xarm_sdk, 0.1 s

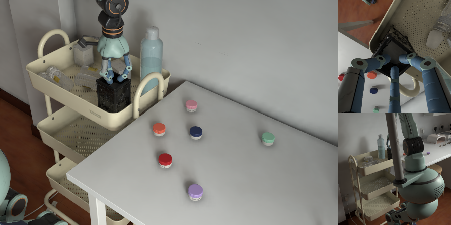R 384 -183 135, 0 1 -100, 100 4 0, 21, tips 0 -18 147, 16 10 147, -16 9 146. Base. Camera -433 -831 821, 69 37 -62, 52 -85 6
arm.set_servo_cartesian([384.1, -182.7, 135.0, -179.8, -0.4, 92.1])
arm.set_gripper_position(125)
arm.move_thumb(0.0, -18.4, 146.6)
arm.move_index(15.9, 9.6, 146.7)
arm.move_middle(-15.8, 9.5, 146.3)
base.move(0.0, 0.0, 0.0)

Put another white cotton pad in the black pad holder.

arm.set_servo_cartesian([392.6, -178.4, 152.2, -180.0, -0.5, 91.9])
arm.set_gripper_position(187)
arm.move_thumb(0.0, -24.4, 146.5)
arm.move_index(20.9, 11.6, 146.7)
arm.move_middle(-20.9, 12.5, 146.3)
